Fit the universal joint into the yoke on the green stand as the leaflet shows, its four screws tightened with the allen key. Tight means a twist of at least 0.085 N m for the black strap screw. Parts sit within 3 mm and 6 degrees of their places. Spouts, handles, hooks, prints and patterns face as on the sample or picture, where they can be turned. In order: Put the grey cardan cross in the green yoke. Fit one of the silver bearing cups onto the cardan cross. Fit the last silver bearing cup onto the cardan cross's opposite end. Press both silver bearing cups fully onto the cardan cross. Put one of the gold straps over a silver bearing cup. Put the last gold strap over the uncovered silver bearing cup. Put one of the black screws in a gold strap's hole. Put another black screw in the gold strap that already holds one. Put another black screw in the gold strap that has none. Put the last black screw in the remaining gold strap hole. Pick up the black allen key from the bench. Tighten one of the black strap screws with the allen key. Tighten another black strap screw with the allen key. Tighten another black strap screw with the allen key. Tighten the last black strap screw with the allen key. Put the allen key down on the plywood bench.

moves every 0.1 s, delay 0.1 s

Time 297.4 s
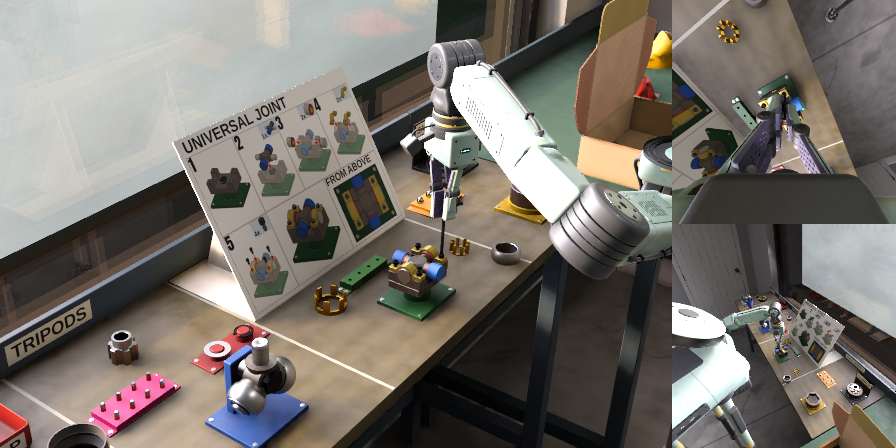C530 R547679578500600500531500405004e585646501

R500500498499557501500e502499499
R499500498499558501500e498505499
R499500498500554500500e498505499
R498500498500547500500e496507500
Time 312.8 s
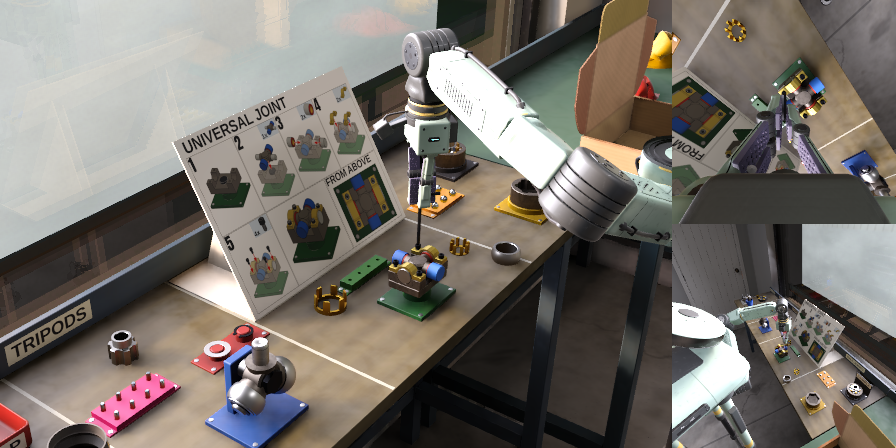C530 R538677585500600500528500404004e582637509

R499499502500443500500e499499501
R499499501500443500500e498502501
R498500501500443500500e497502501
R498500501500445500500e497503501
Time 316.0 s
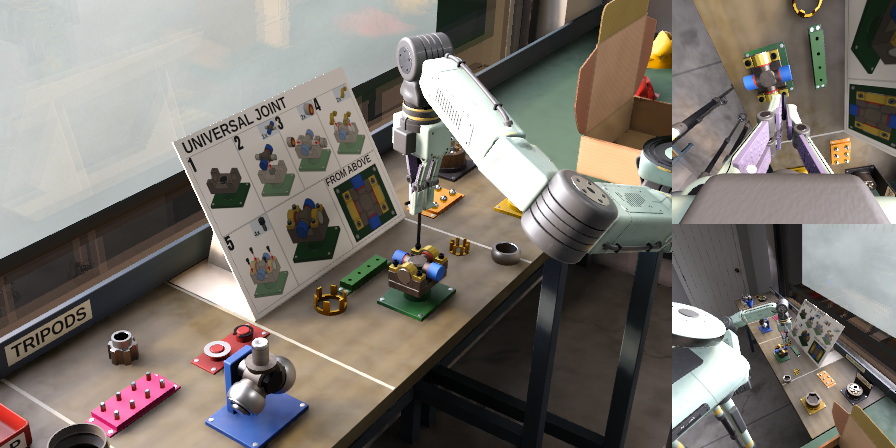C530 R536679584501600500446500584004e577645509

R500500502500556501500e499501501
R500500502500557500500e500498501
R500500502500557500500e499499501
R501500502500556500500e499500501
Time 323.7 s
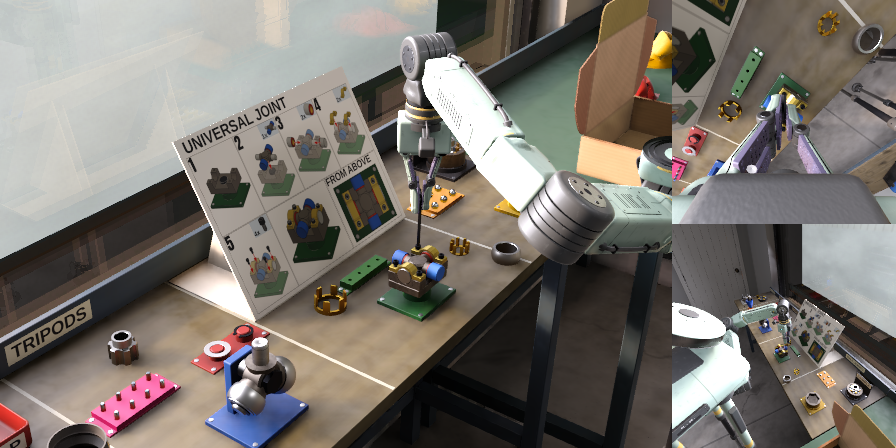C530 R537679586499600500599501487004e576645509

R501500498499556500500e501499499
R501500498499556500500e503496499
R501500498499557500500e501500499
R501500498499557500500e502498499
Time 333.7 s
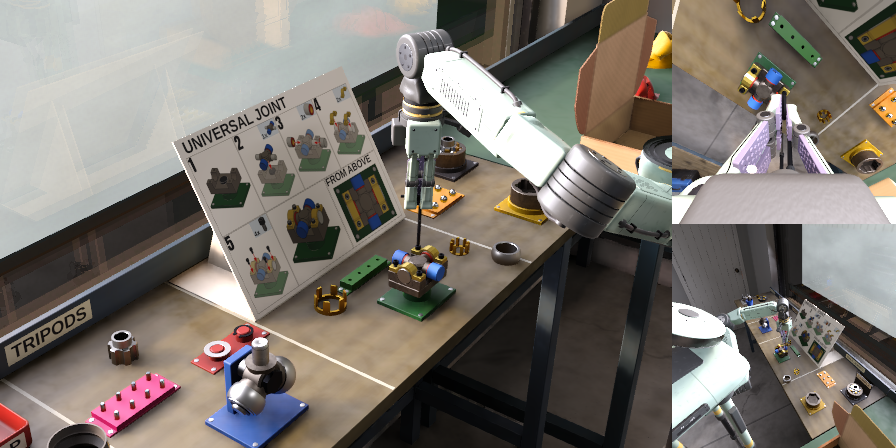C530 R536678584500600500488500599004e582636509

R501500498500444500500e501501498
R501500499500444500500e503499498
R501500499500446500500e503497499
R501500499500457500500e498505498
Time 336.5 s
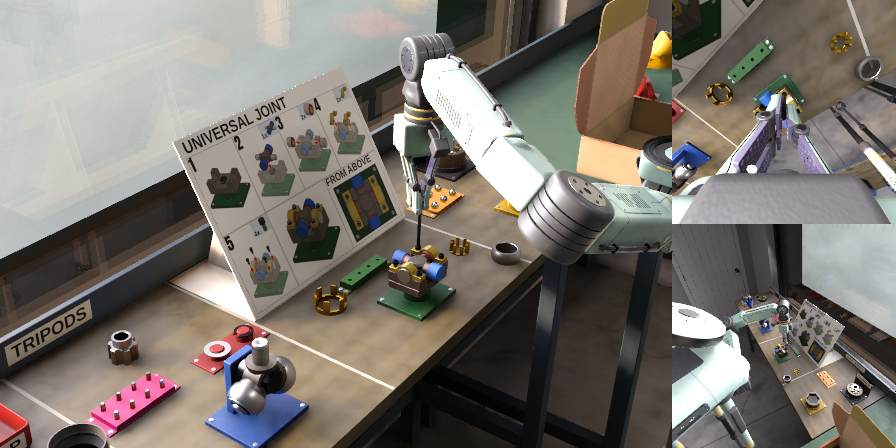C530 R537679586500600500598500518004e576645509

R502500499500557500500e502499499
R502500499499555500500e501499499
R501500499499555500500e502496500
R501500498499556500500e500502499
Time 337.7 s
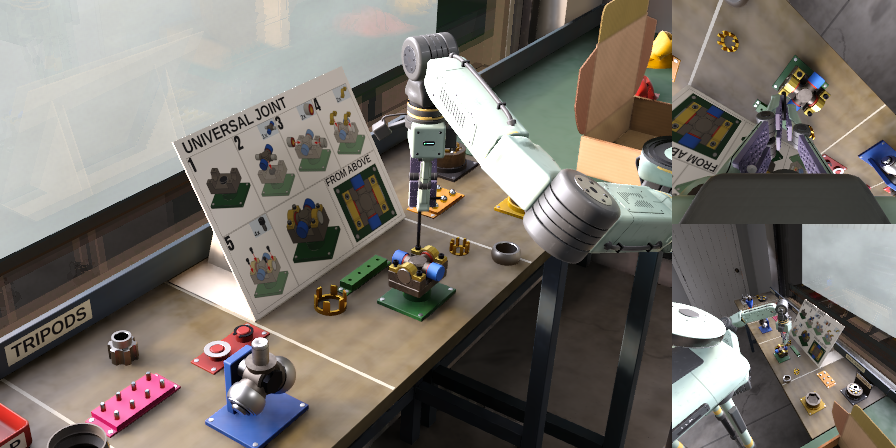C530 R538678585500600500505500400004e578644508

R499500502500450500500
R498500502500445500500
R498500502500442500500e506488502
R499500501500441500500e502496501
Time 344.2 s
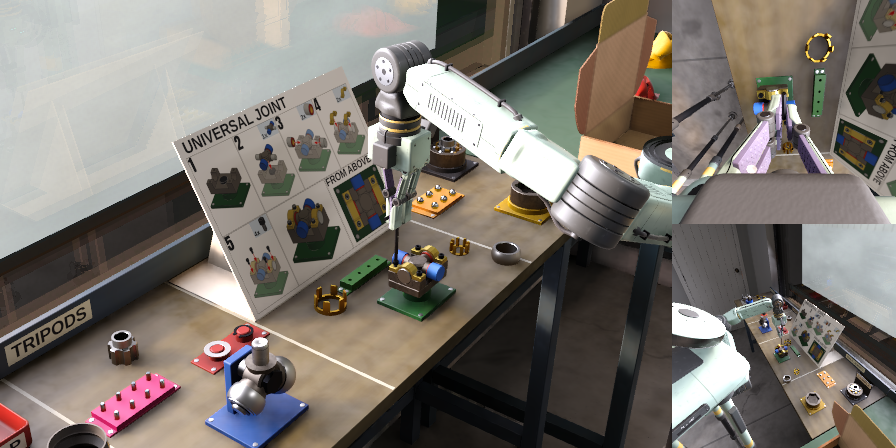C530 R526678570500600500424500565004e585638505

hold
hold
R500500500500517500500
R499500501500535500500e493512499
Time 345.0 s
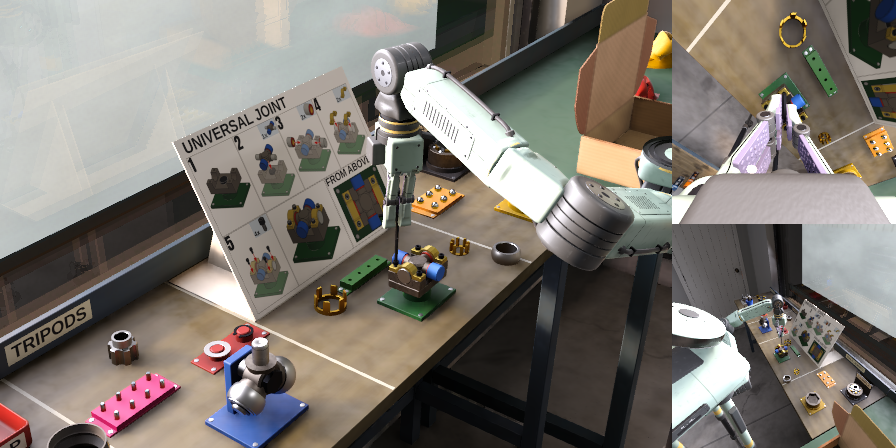C530 R526678571500600500482499598004e581645505

R501500502499554500500e498501501
R501500501500554499500e499500501
R501500501500555499500e499500501
R501500501499554500500e501496501
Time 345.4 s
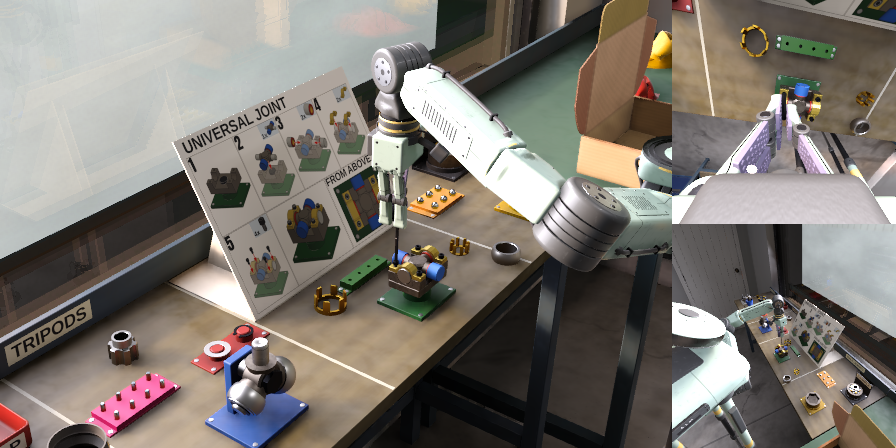C530 R526678572500600500555500583004e580645505

R502500501499554500500e498503500
R502500500499555500500e501498500
R502500500499554500500e500501500
R502500499499554500500e503496500
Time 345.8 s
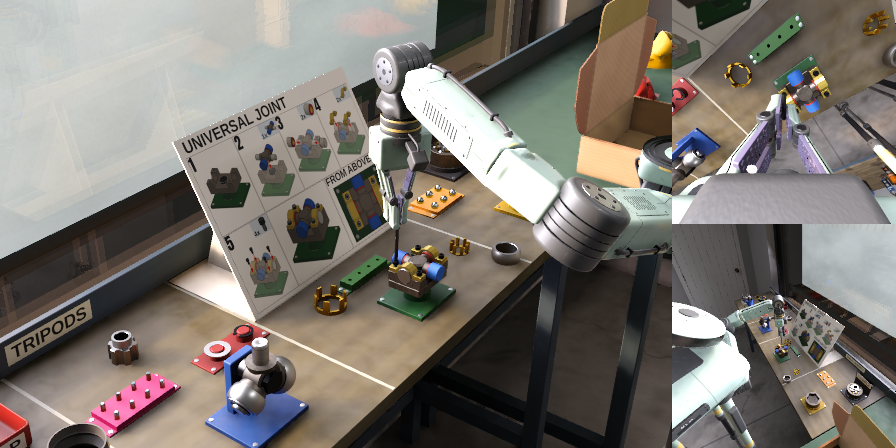C530 R526678572500600500597500522004e580646505

R502500499499554499500e500500500
R502500499499553499500e501500499
R502500499499554500500e500502499
R502500498500553500500e502500498
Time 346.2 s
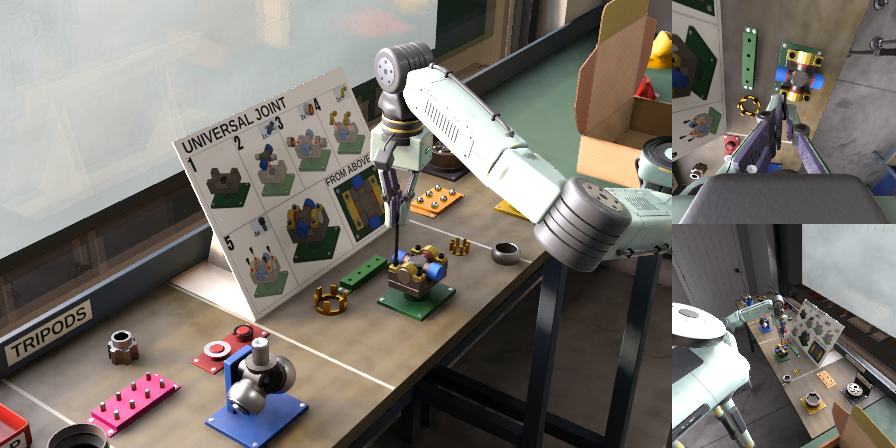C530 R527678572500600500586500448004e581646505

R501500498500553500500e502500498
R501500498499554500500e502498499
R500500498499555500500e501499500
R500500498499555500500e502498499
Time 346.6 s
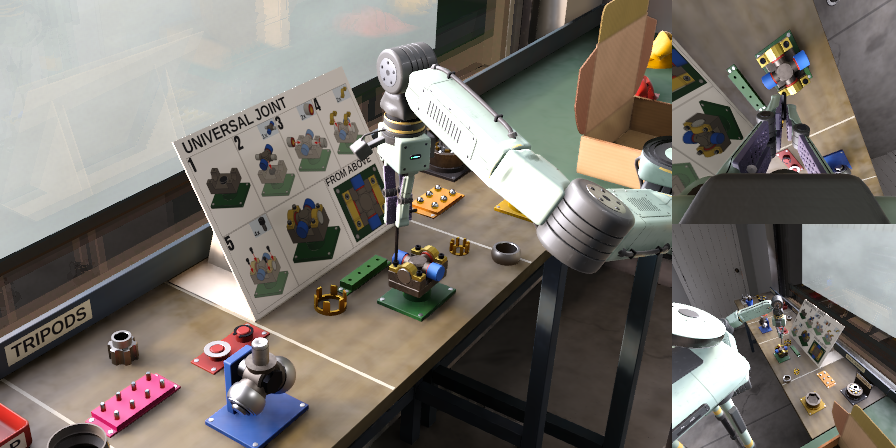C530 R528678571499600500527500404004e581646504

R500500497499555500500e501500499
R500500498499552500500e497507499
R499500498499544500500e494511500
R499500499499533499500
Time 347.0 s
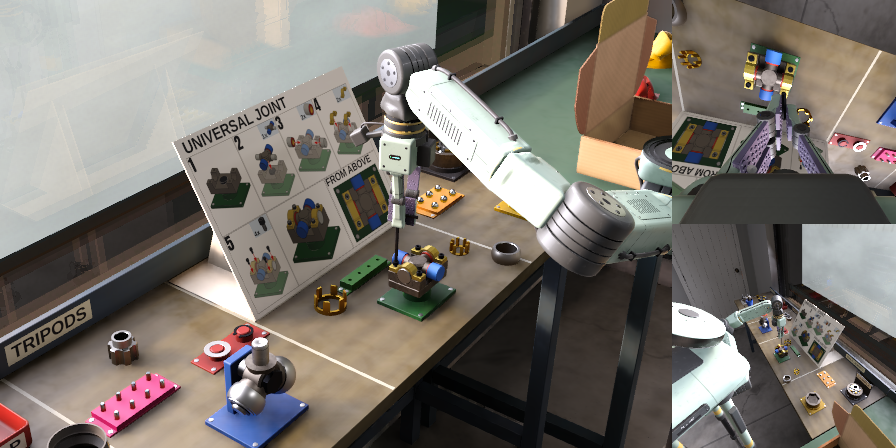C530 R528678571499600500454500411004e581647504

R500497499500514499500
R500495500500496500500
R501495500500476500500e506487501
R501498501500462500500e509482501
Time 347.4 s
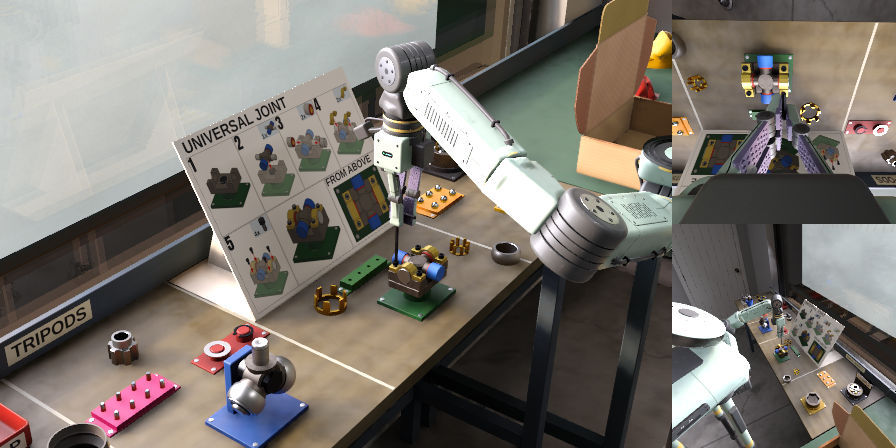C530 R527677570500600500444500417004e580649504

R501500502500452500500
R500500502500447500500
R500500502500444500500
R499499502501444500500e510480503
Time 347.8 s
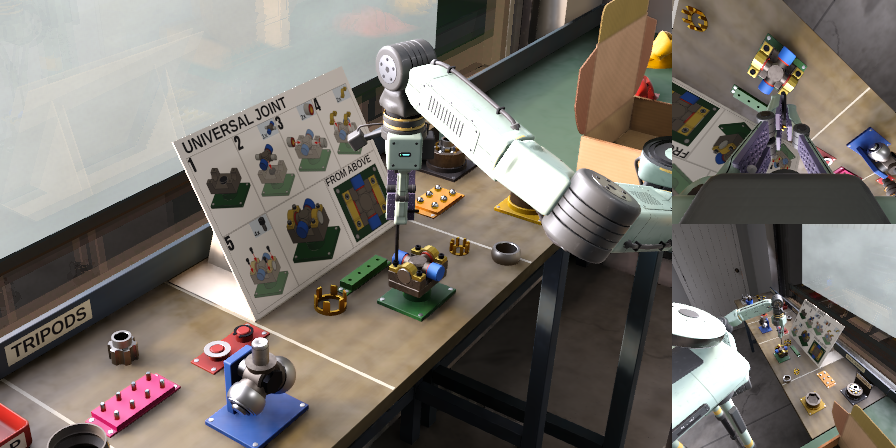C530 R528677571500600500509500400004e583642505

R499499502500444501500
R499499502500445501500e504491502
R499500501500444500500e498502500
R498501501501444500500e498502501
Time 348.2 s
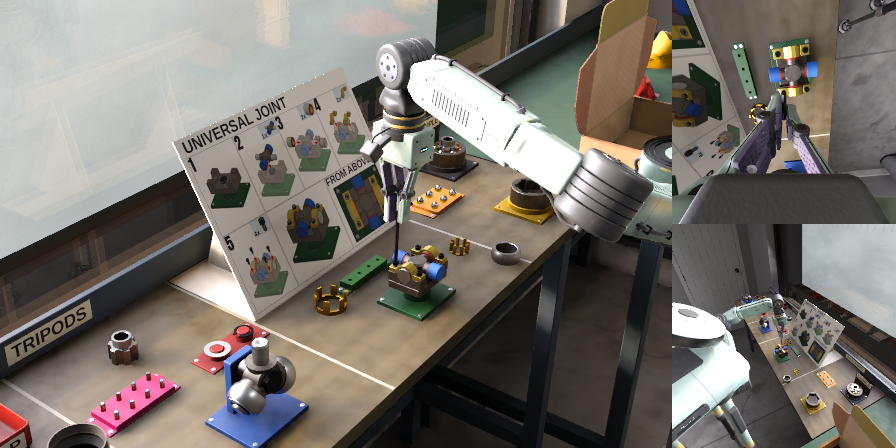C530 R527677572499600500577500436004e586636506

R498500500500444500500e499500501
R498499500500444500500e499498502
R498499500500443500500e497503500
R498501500500444500500e499501500
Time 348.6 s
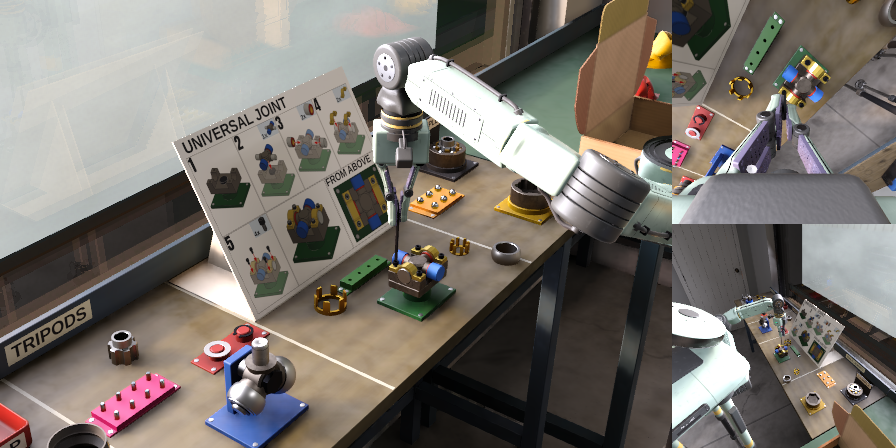C530 R526677572500600500599500510004e585636506

R498501500500444500500e499502500
R499500499500443500500e501498501
R499499498500444500500e500500500
R499499498500444500500
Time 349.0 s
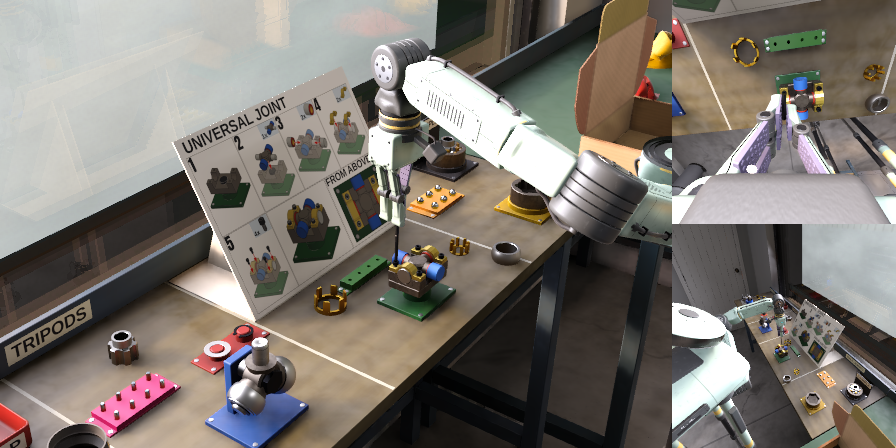C530 R526677572500600500563500578004e585637507

R499500498501444500500e501500499
R500500498500443500500e499504498
R500501498500443500500e500503498
R500500498500444500500e503497500
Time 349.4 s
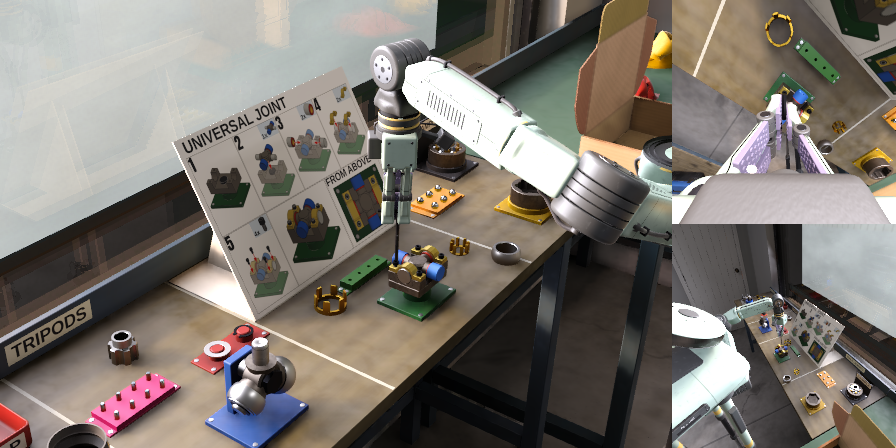C530 R526677571500600500489500599004e585636506

R501500498500443500500e501502498
R501500498500443500500
R501500499500444500500e501502498
R502499499500446500500
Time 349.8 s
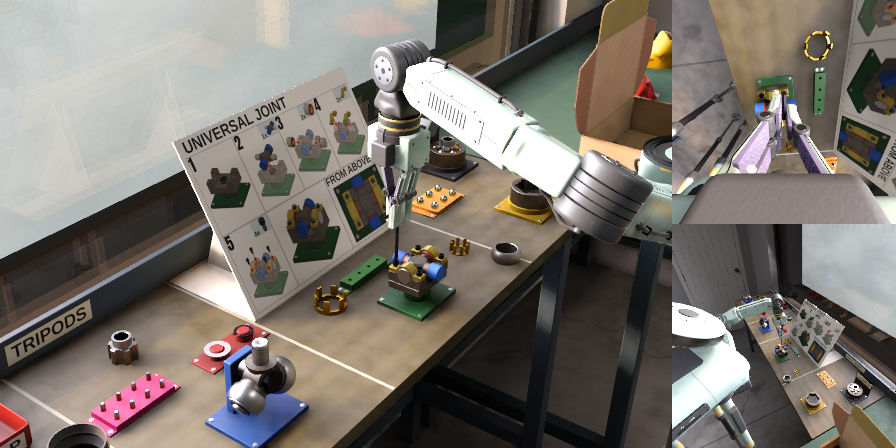C530 R526677570500600500421500561004e586636506

R502500500500457500500e502499499
R501500500500470500500e498505498
R501503500500485500500
R500506500
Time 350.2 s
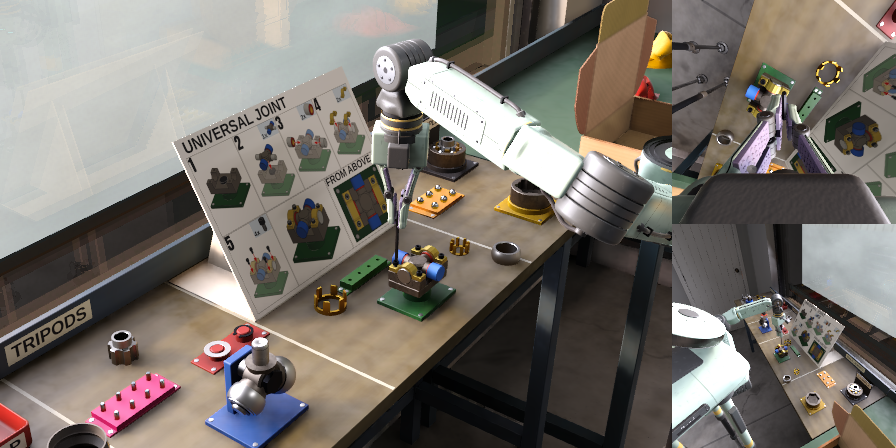C530 R526677570500600500401500511004e586636505

R500505500
hold
hold
R500500500
R500498500
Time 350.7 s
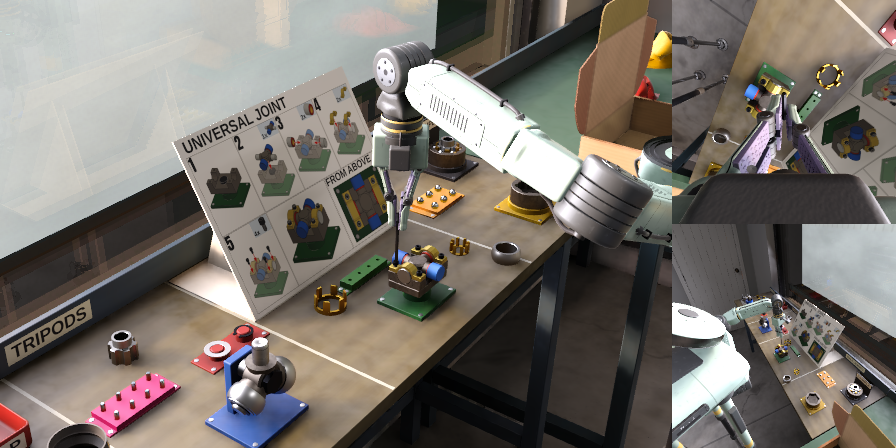C530 R527678570500600500400500509004e586637505

R500497500
hold
hold
hold
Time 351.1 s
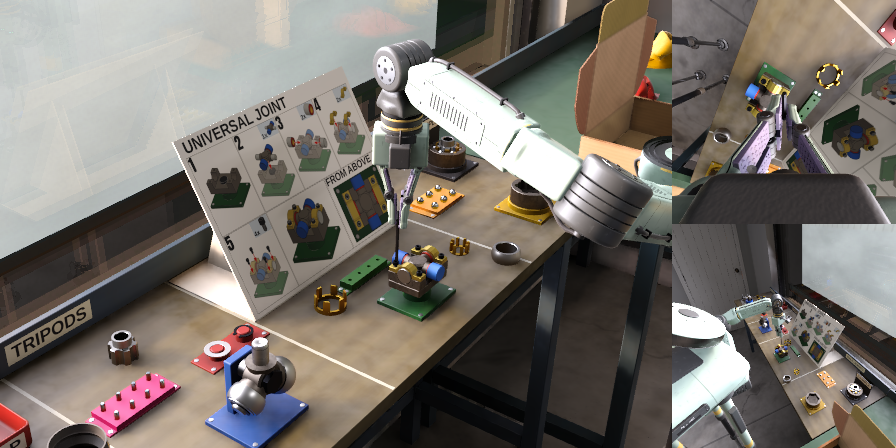C530 R527677570500600500400500510004e586637505

hold
R499501501
R499502501
R499504501
R500504501
R500503500
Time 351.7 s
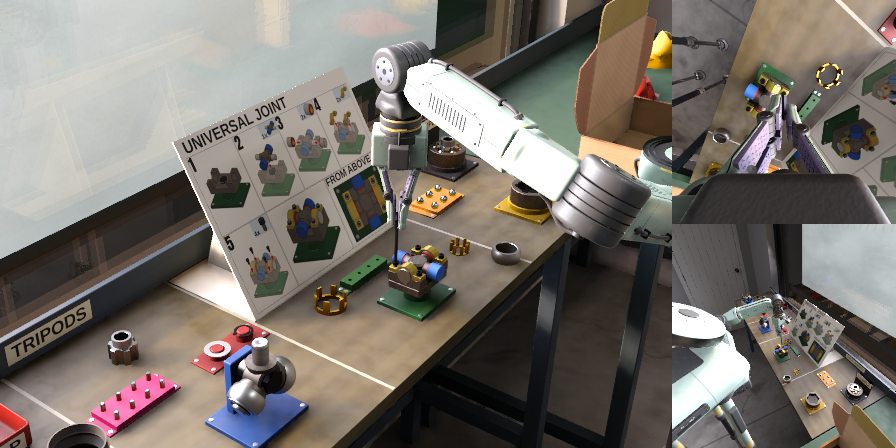C530 R526678570500600500400500510004e585637505

hold
R500500500
hold
R500500500500503501500
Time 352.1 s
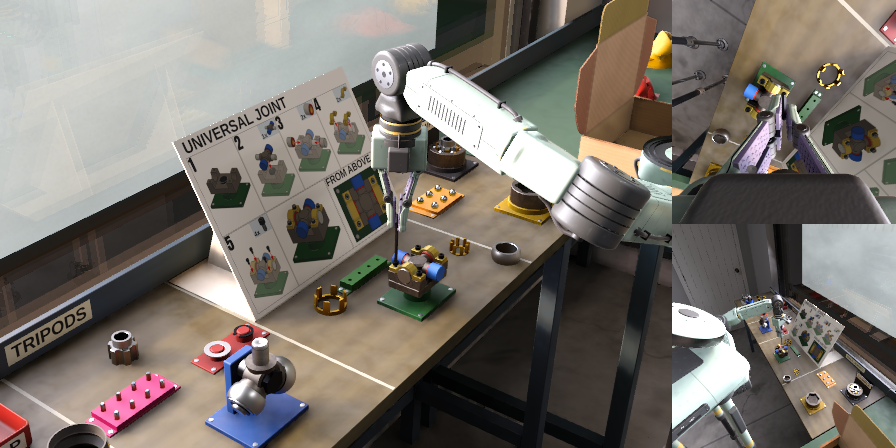C530 R526679570500600500400500510004e585638505

R499500500500518501500
R499500500500534500500
R498500501500547500500
R498500501500554500500e488519500
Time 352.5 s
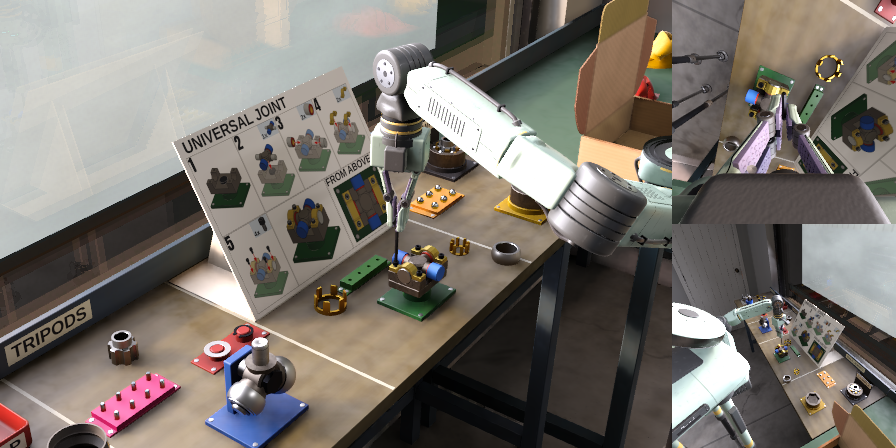C530 R526678570500600500405500533004e584641505

R498500501500556500500e495506501
R498500502500556500500e498502501
R499501502500556500500e501497501
R499501502500556501500e498502501
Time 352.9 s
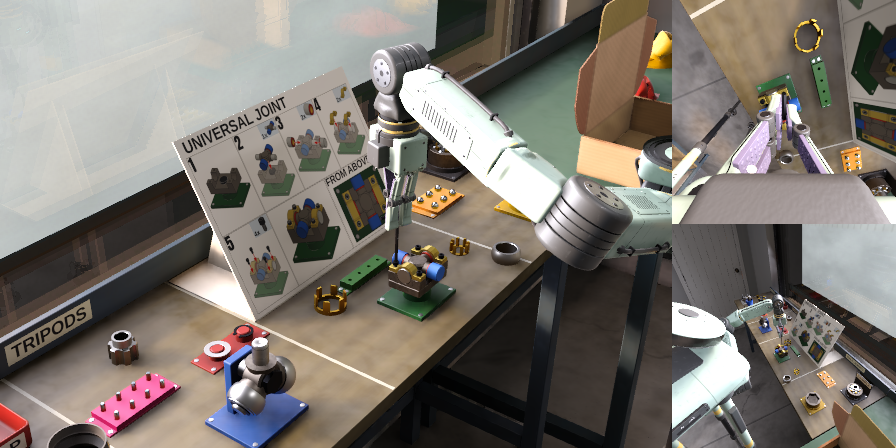C530 R526678571500600500455500589004e581645505

R500500502500556501500e499501500
R500500502500557500500e498503500
R500500502500557500500e500498501
R501500502500557500500e500500500
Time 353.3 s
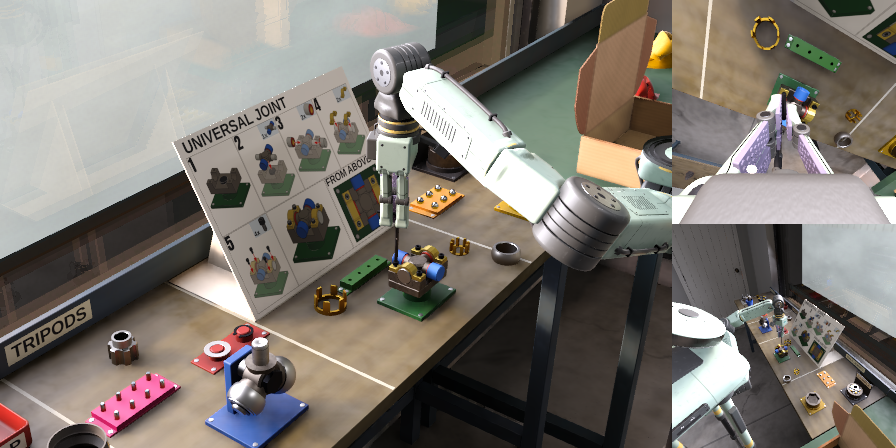C530 R526679572500600500533500595004e580646505

R501500502500556501500e502497500
R502500501500557501500e501500499
R502500501500557500500e502499499
R502500500500557500500e501501499
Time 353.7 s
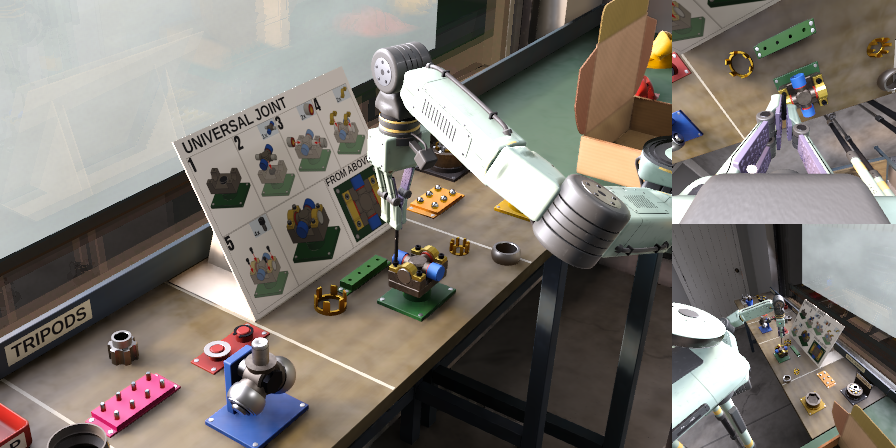C530 R526679572500600500590500543004e580645505

R502500500500556500500e502499499
R502500500500556500500e501501498
R501500499500556500500e502498499
R501500499500556500500e501501499
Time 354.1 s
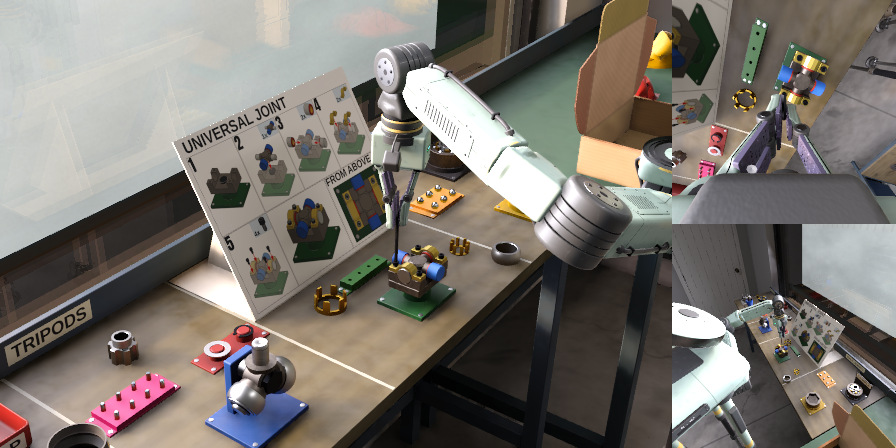C530 R527679572500600500594500465004e581645505

R501500498500557500500e502500498
R501500498500556500500e501501498
R500500498500557500500e502500498
R500500498500557501500e501501499
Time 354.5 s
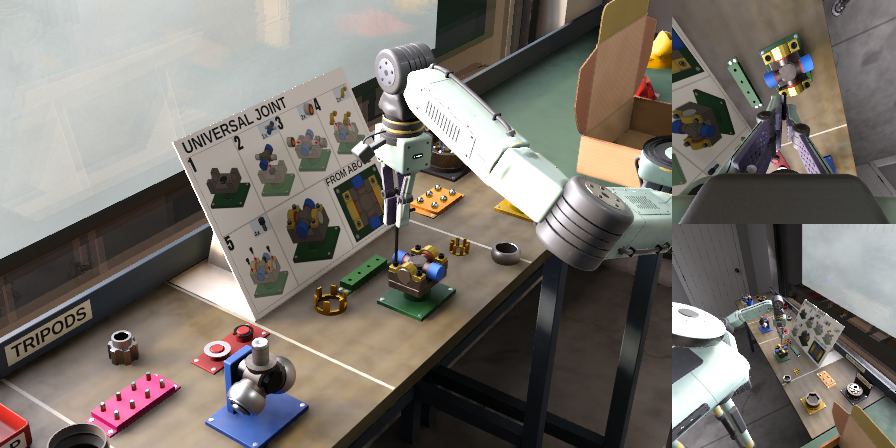C530 R527679572500600500541500409004e581645505

R500500498500558501500e497508499
R499500498500555501500e500503499
R499500499500546500500e500500500
R499500499500535500500
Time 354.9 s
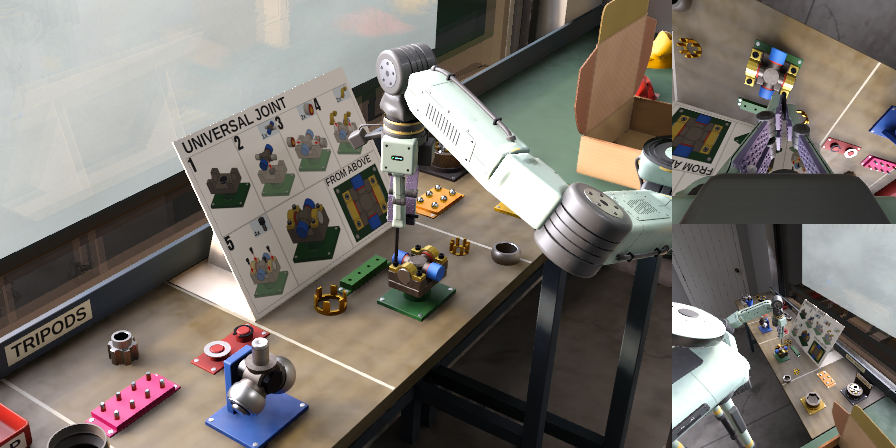C530 R528679571500600500464500407004e581647504

R499497500500516501500
R500495500500496501500
R500495501500476500500e506487501
R501498501500462500500e509482501
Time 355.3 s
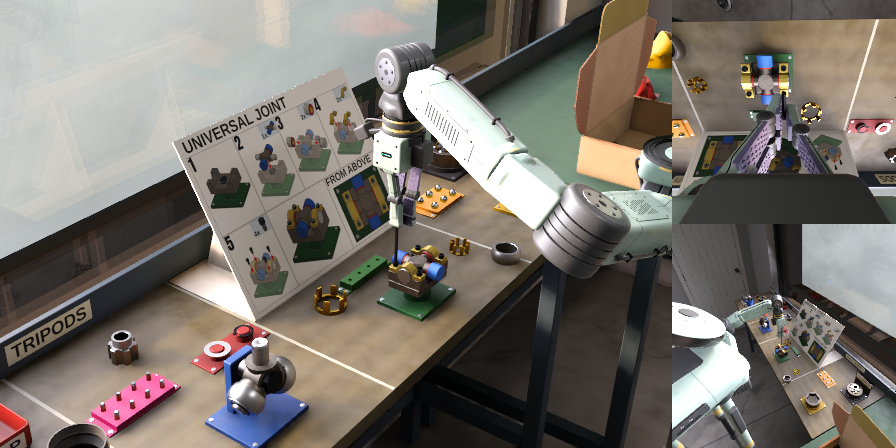C530 R527678571500600500441500419004e581647504

R500499501500451500500
R501500502500447500500
R500500502501446500500
R500500502501445500500
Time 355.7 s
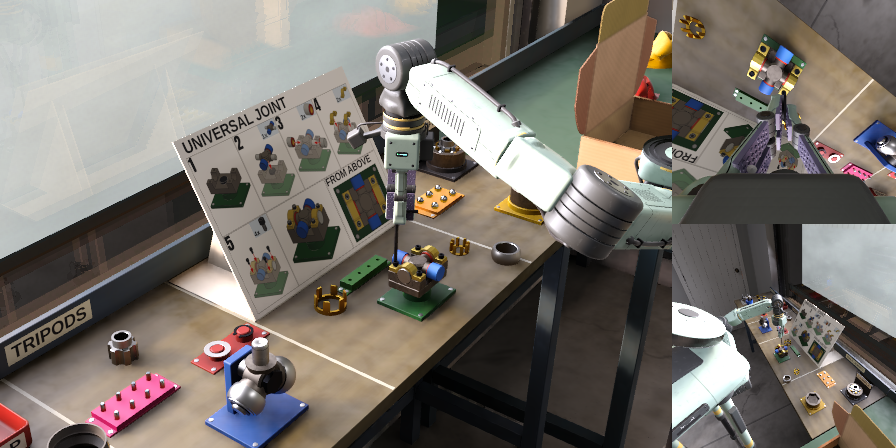C530 R527677571500600500500500400004e584640505

R499500502500443500500e504491503
R499500502500443500500e499498502
R498500501500443500500
R498499501500443500500e499499501
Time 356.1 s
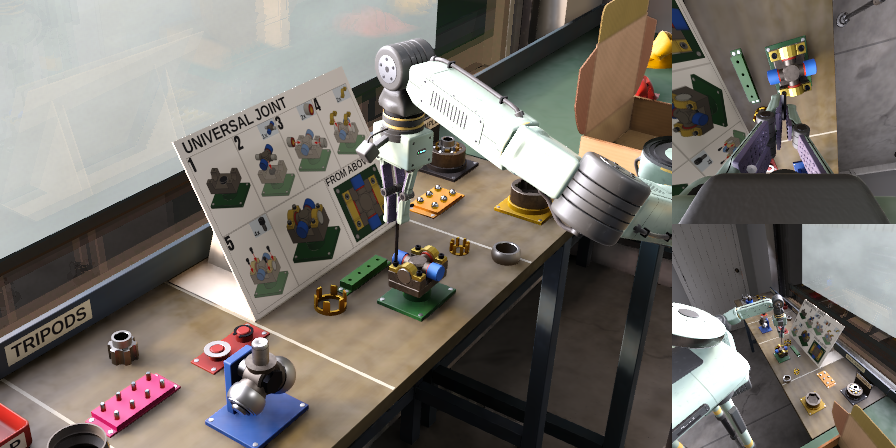C530 R527677572500600500570500428004e585637506

R498500500500443500500e499499502
R498500501500445500500e497504500
R498500500500444500500
R498500500500444500500e499501500
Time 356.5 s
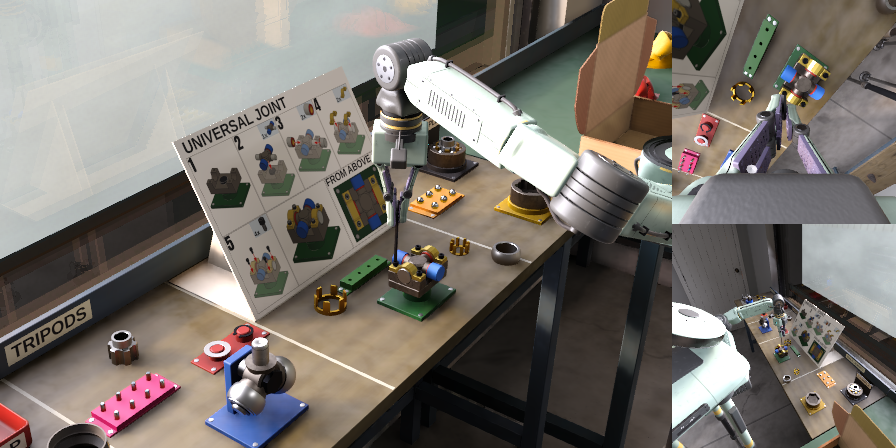C530 R526677572500600500600500500004e585637506

R498500499500443500500e500500500
R499500499500444500500e499504499
R499500498500444500500
R499500498500444500500e501500499
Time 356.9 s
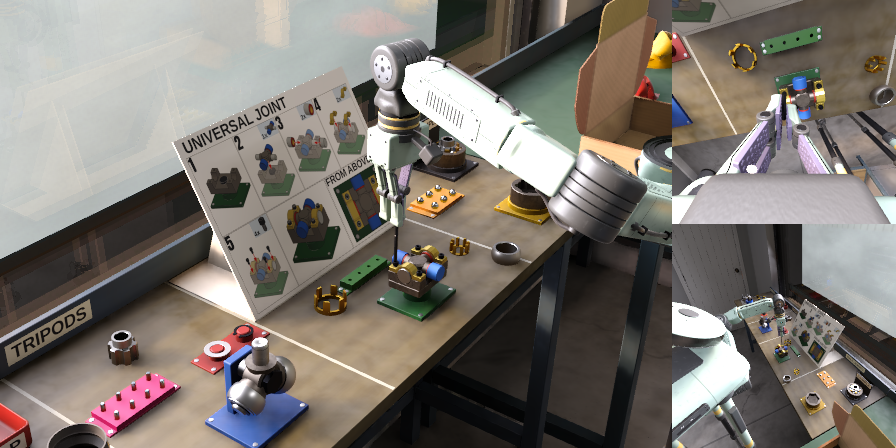C530 R526677572500600500570500572004e585636507

R499499498500445500500e499504498
R500500498500444500500e500503498
R500500498500444500500e501500499
R501500499500444500500e503497499
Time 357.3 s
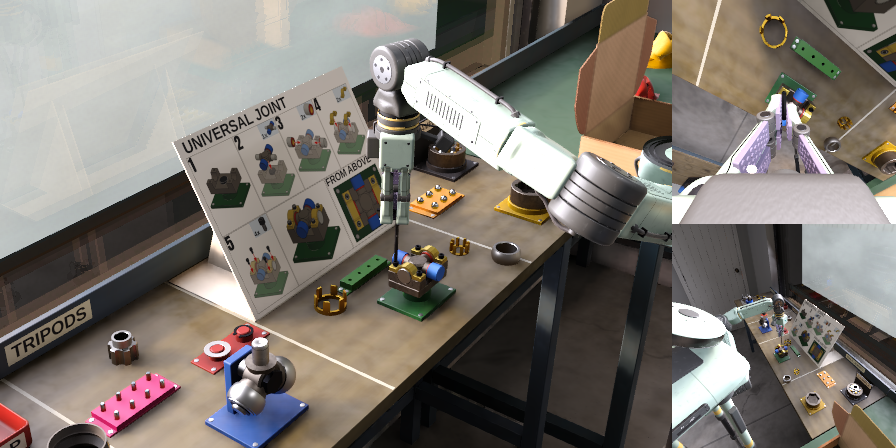C530 R525677571500600500498500600004e585637506

R501500499500444500500e502499499
R501500498500444500500e503498499
R501500498500444500500e504498498
R502500499500446500500e500503498
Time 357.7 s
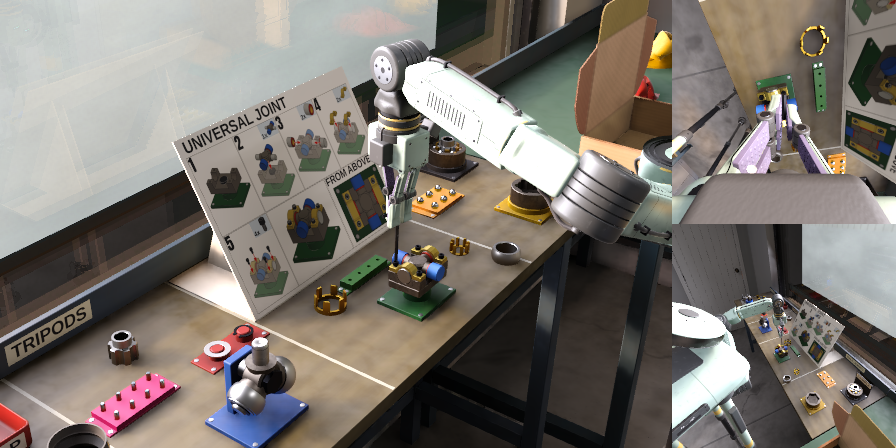C530 R526677571500600500427500569004e586636506

R502500500500457500500
R501501500500470500500
R500503500500485500500
R500505500
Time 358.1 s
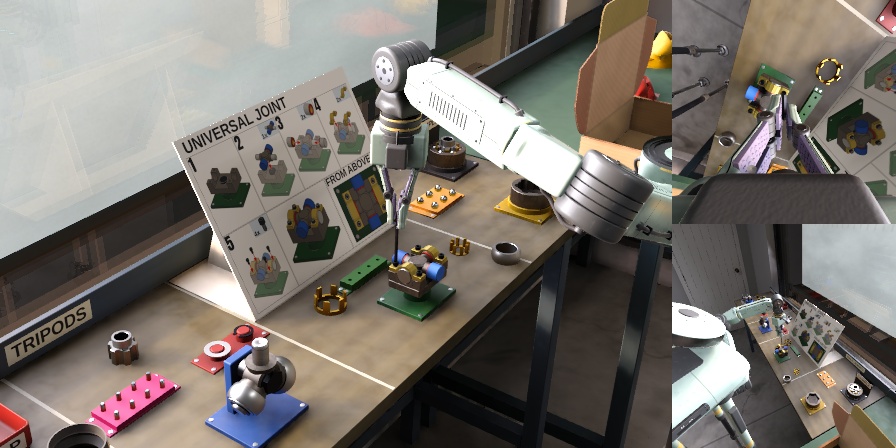C530 R526677570500600500401500514004e586635506

R500504500
R500502500
hold
hold
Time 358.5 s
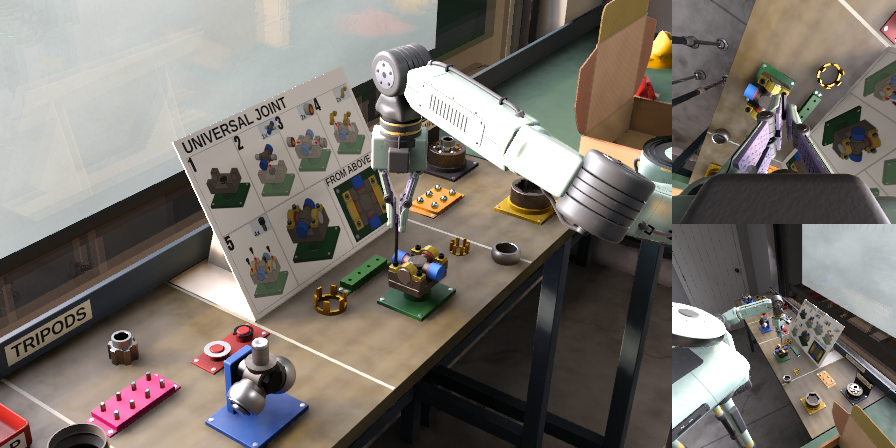C530 R526679570500600500400500510004e587636505

R499500500500517500500
R499500500500536500500
R498500501500549500500
R498500501500553500500e488521499
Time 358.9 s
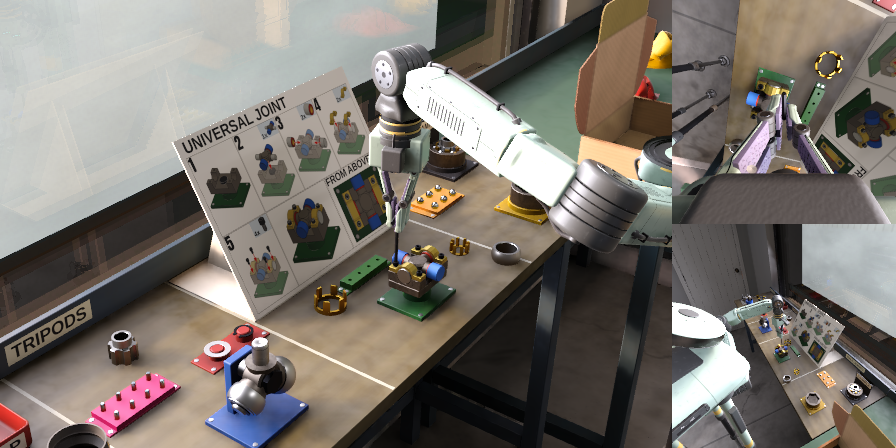C530 R526679570500600500409500541004e585639505

R498500501500555500500
R499500502500556500500e496507500
R499500502500557500500e498502500
R499500502500557501500e502495500
